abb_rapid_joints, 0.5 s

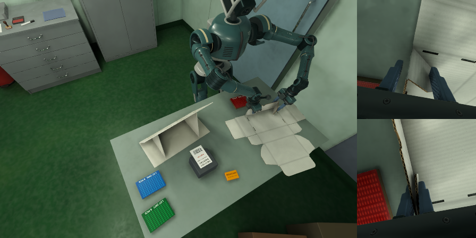R joints 95 15 -121 97 -88 40 -1, 427 32 41, 6 33 -94, 99 -14 1, 9. L joints 83 51 -103 96 99 -62 -58, 458 202 45, -4 -31 -95, 99 -14 0, 50. Torso joints 413. Base. Camera 852 -729 988, -50 24 -83, 41 91 1
T_ROB_R: MoveAbsJ [95.4,14.6,-121.1,97.2,-88.2,40.1,-1.3], vmax, fine, tool0;
T_ROB_R: g_MoveTo 9.4;
T_ROB_L: MoveAbsJ [82.6,51.2,-102.8,96.0,99.3,-61.6,-57.8], vmax, fine, tool0;
T_ROB_L: g_MoveTo 50.1;
Set_torso [412.9];
Set_base [0.0,0.0,0.0];

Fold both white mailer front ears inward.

T_ROB_R: MoveAbsJ [95.3,14.5,-121.1,97.0,-87.9,40.2,-1.8], vmax, fine, tool0;
T_ROB_R: g_MoveTo 0.3;
T_ROB_L: MoveAbsJ [81.7,50.5,-102.2,99.2,98.6,-59.7,-54.2], vmax, fine, tool0;
T_ROB_L: g_MoveTo 12.1;
